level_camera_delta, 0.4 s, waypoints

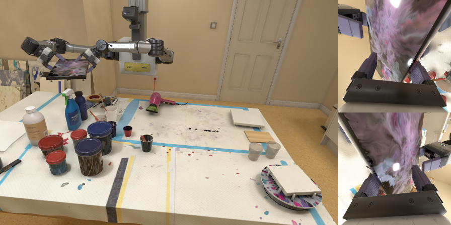R -666 386 1268, 76 64 13, 62 -76 18, 79. L -518 386 1270, -71 64 -29, 62 77 17, 79. Base. Camera 725, 3 48 88, 100 -5 0

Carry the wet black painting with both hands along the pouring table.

R500499499500500500499 L499499499500500500499 B500493487
